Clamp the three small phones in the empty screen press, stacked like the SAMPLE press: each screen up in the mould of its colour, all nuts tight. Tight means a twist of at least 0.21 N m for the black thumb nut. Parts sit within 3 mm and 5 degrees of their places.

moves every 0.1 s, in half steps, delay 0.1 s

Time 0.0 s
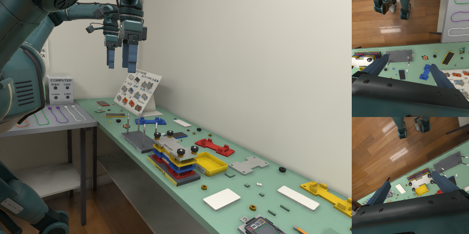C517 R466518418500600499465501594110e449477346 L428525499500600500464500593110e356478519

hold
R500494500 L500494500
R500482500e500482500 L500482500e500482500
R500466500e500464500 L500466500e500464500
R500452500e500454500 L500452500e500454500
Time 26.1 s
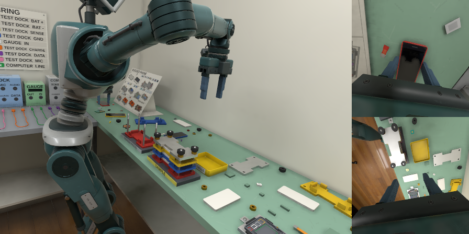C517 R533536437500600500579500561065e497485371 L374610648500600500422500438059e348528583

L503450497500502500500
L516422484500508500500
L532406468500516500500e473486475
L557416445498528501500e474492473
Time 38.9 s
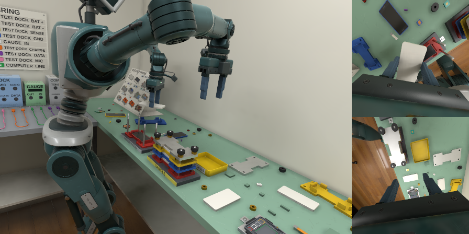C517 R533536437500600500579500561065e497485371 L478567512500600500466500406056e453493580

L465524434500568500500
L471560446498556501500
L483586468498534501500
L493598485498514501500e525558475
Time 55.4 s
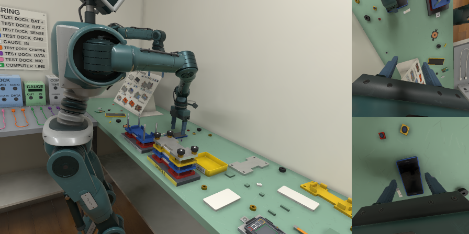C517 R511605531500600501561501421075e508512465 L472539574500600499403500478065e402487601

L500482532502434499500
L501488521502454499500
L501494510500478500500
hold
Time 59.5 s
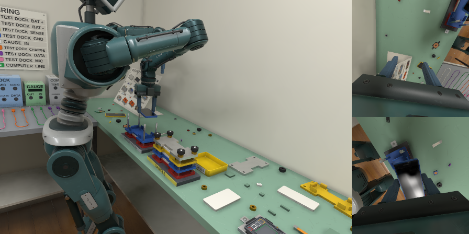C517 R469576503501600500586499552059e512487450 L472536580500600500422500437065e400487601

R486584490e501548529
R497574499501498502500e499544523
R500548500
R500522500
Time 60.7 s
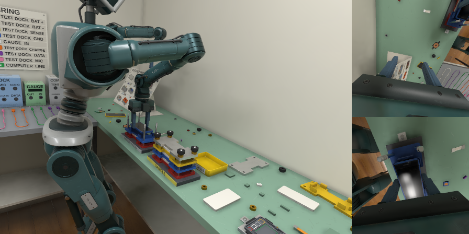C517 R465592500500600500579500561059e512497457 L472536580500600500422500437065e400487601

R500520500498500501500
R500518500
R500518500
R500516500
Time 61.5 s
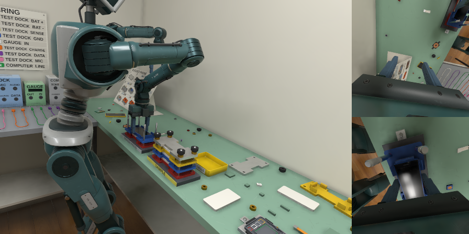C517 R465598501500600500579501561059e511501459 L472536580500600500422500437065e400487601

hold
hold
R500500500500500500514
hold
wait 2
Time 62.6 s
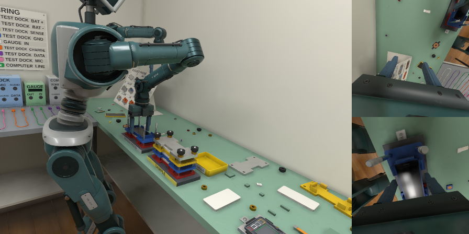C517 R465597501499600500579501561073e512500458 L472536580500600500422500437065e400487601

R520412478500512500500
R542416454500522500500e519438413
R563430430500532500500e522444383
R580458412500540500500e518460365
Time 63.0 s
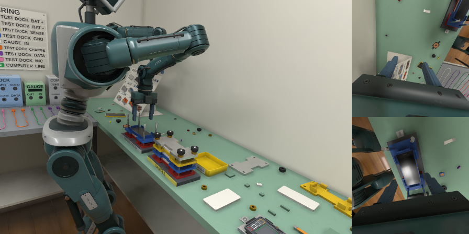C517 R469580496500600500584500554073e514489447 L472536580500600500422500437065e400487601

R586484406498546501500
R588498405498546501500
R590500402500546500500
R588500403499546498500
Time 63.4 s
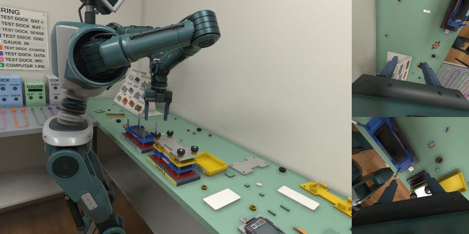C517 R487575476499600500597501526073e517484417 L472536580500600500422500437065e400487601

R588502403497546499500e471542356
R590502404497546499500e461564357
R592502402498546501500e449560374
R591502400500546500500e441556393
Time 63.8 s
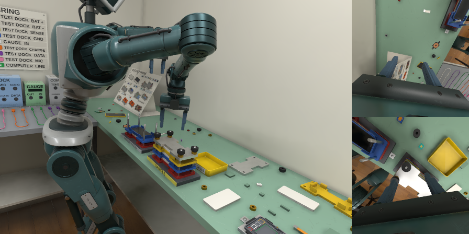C517 R505575456500600501600500493073e510493386 L472536580500600500422500437065e400487601

R591502400497546499500
R593502399497546499500
R592500402497546499500
R592500402499546498500
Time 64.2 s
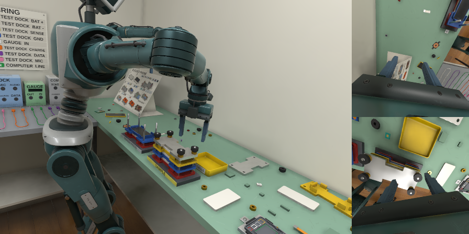C517 R523575435499600501592501460073e498502366 L472536580500600500422500437065e400487601

R592504402499546498500
R588516405497546499500
R584534411497542499500
R561570437499530498500
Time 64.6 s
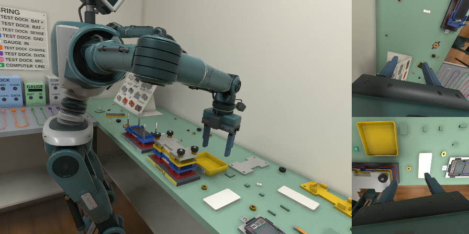C517 R542576415500600501573501432073e492506360 L472536580500600500422500437065e400487601

R537602460500520500500
R519612481
R509600495497502499500
R501572502e518524517 Le500502500
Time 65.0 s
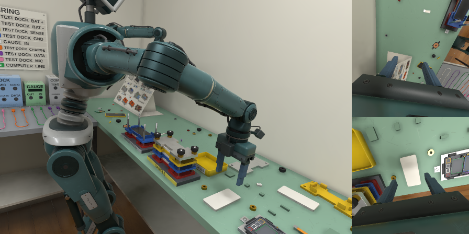C517 R551597405499600501561501421073e497510365 L472536580500600500422500437065e400487601

R499546503
R500524500
hold
hold
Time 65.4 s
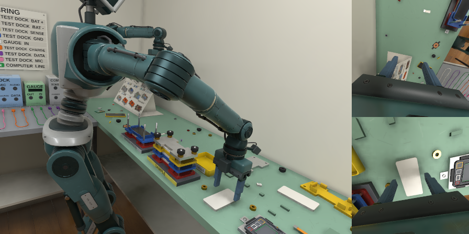C517 R551605405500600500561500421073e498513366 L472536580500600500422500437065e400487601

hold
hold
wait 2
R501512502
R501524502
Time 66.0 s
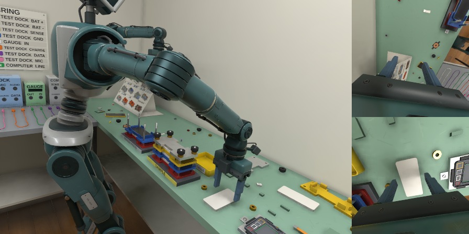C517 R551605405500600500562500421073e498513366 L472536580500600500422500437065e400487601

R498528501
R498524501
R498514501
hold
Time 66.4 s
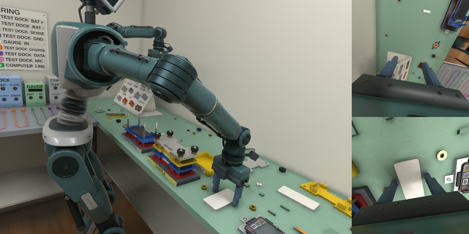C517 R550611405500600500562500421073e500514368 L472536580500600500422500437065e400487601

hold
R500500500502500499460
R502500499502500499460
R500500500500500500460
R500500500500500500460
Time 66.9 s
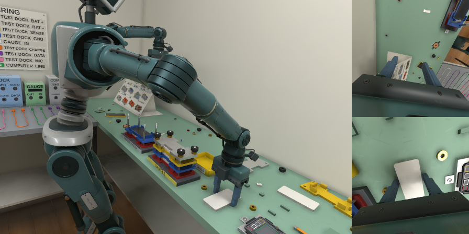C517 R550611405500600501562500421059e500515368 L472536580500600500422500437065e400487601

R500500500500500500490
R500500500500500500490
R500500500500500500490
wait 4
R500478500
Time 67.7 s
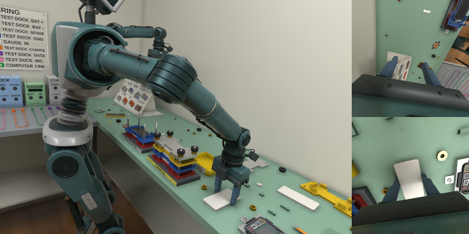C517 R550611405500600501562500421056e500515368 L472536580500600500422500437065e400487601

R500450500
R500416500
R498394501
R492378509498496501500
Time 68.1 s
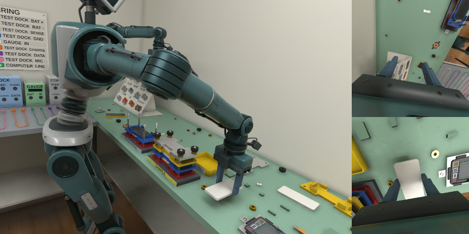C517 R551598405501600501562500421056e497512364 L472536580500600500422500437065e400487601

R480378522498490501500
R452406552501476502500
R426442580501464502500e498486501
R410470598498454501500e512484511
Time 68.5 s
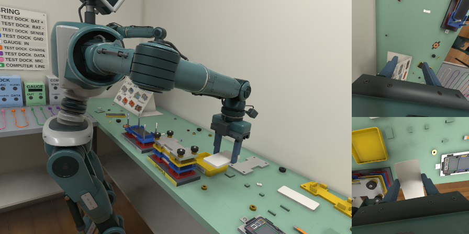C517 R544576412501600501570500429056e491509360 L472536580500600500422500437065e400487601

R406486603500450500500e524484521
R404494604501450502500
R405494601501452502500
R404496604501452502500
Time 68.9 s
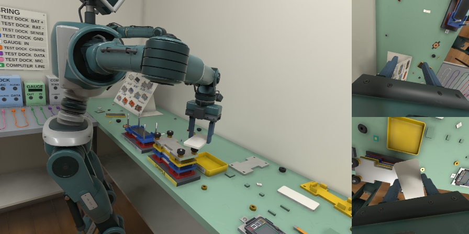C517 R525573434501600500591499458056e496506364 L472536580500600500422500437065e400487601

R404496604501450502500e563476580
R404496604501450502500e566472596
R404494604501450502500e565472611
R406494603501452502500
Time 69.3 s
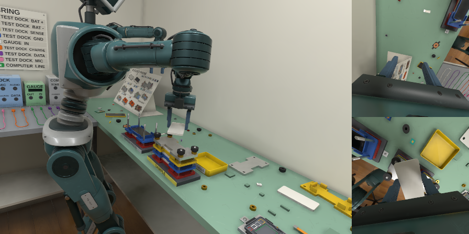C517 R505572456501600500600499492056e508501380 L472536580500600500422500437065e400487601

R405494601501452502500
R404494604501450502500
R406494603500452500500e520488660
R404494604500452500500e504492663
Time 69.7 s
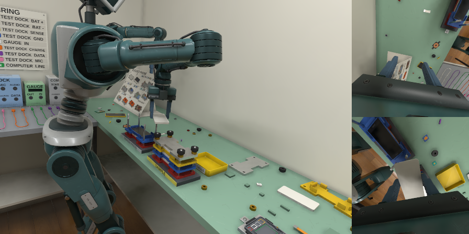C517 R486570477500600500596500528056e519497408 L472536580500600500422500437065e400487601

R407500601501452502500e486498654
R416528589501458502500
R434560573503466501500
R465584541503480501500
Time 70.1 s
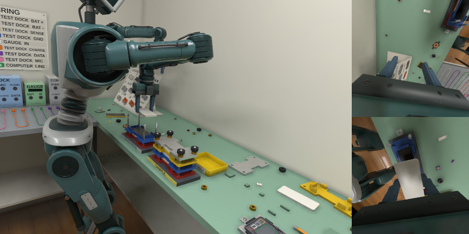C517 R468574497501600499582500557056e518497442 L472536580500600500422500437065e400487601

R491592516
R501578502
R500550500
R500526500
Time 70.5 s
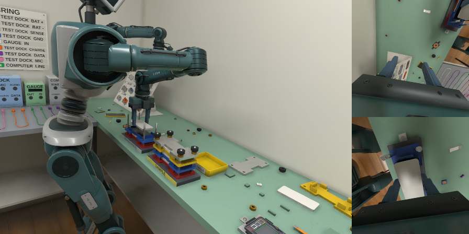C517 R465590500500600500579500561056e516508451 L472536580500600500422500437065e400487601

hold
hold
hold
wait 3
R500508500
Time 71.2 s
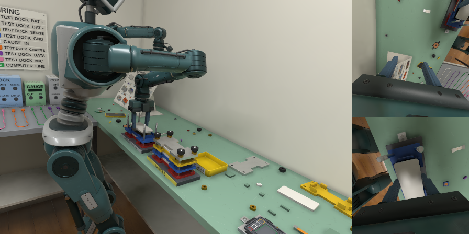C517 R465592501500600500579500561056e516510452 L472536580500600500422500437065e400487601

R500518500
R500520500
R500516500
R500510500
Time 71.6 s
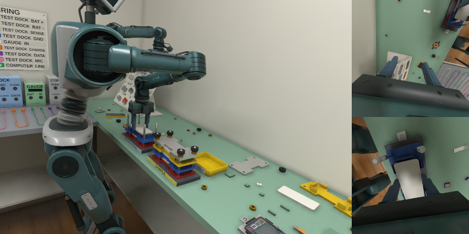C517 R465595501500600500579500561056e515512452 L472536580500600500422500437065e400487601

hold
hold
R500500500500500500514
hold
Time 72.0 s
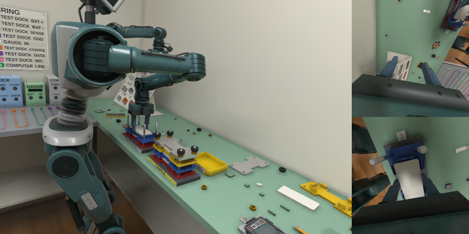C517 R465597501500600500579500561056e515513452 L472536580500600500422500437065e400487601

hold
hold
hold
hold
R500478500
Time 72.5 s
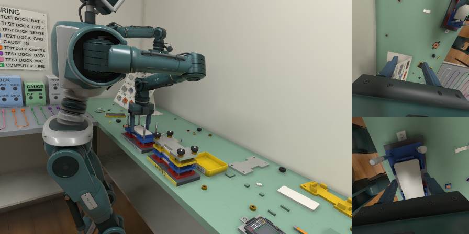C517 R465597501500600500579500561070e515513452 L472536580500600500422500437065e400487601

R503450497500502500500
R512418492500512500500e507444477
R524402484500528500500
R551410468500556500500
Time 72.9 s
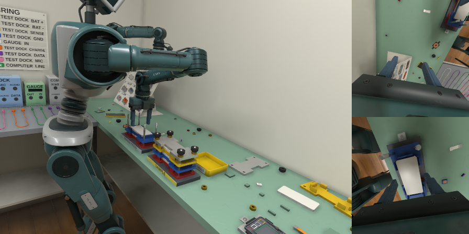C517 R466587500500600501581500559070e516507449 L472536580500600500422500437065e400487601

R577434453498582501500
R591470444499598503500
R597498442499604503500
R596514440498604501500e504502398
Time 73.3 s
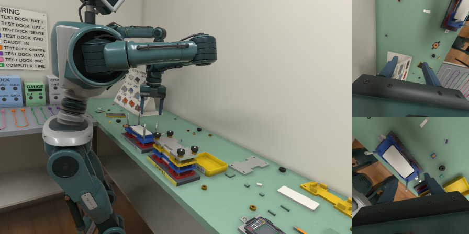C517 R480573491500600501600500509070e520498430 L472536580500600500422500437065e400487601

R595518443498602501500e497502404
R595518443500602500500
R595518443500604500500
R594518441498602501500
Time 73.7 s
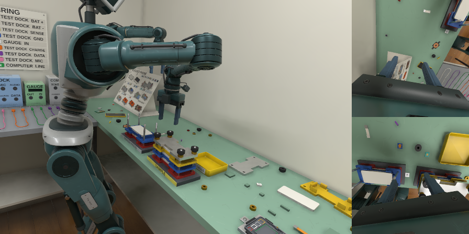C517 R500576478499600501578501437070e520500408 L472536580500600500422500437065e400487601

R595518443498604501500
R595520443497604499500e483508442
R594520441497602499500e483506451
R591518438500602500500e483510455
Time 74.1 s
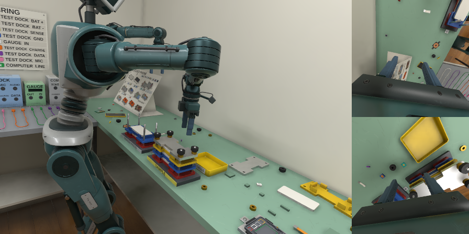C517 R520580466499600501513501401070e516503394 L472536580500600500422500437065e400487601

R585518432500604500500e482512460
R571520423498602501500e479514456
R558516415500602500500e473510450
R545518403500604500500
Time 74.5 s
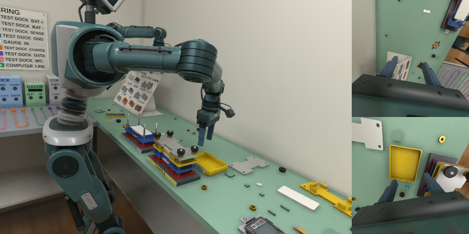C517 R538584451499600500441500419070e512505384 L472536580500600500422500437065e400487601

R535518396500602500500
R528518400498594501500
R520520415498578501500
R512528447500548500500
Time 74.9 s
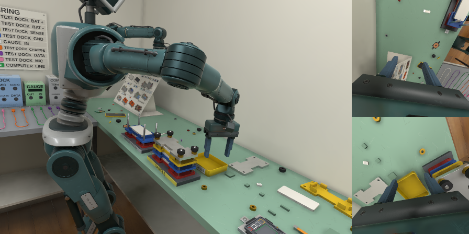C517 R545588430500600501402500479070e504508372 L472536580500600500422500437065e400487601

R504532480500518500500
R501522496
R501508502
hold
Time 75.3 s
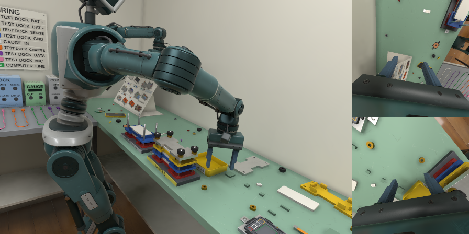C517 R547593423499600501400499501070e502510370 L472536580500600500422500437065e400487601

R500500500500500500500
hold
B500498502
B500495504
B500491508
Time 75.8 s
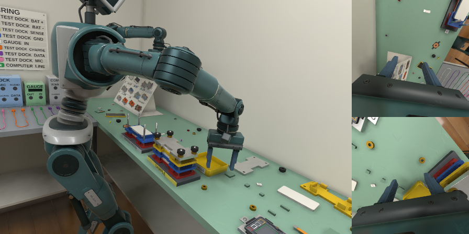C517 R547593423499600500400499501070e502510370 L472536580500600500422500437065e400487601

B500487511
B500483514
B500480517
B500477520
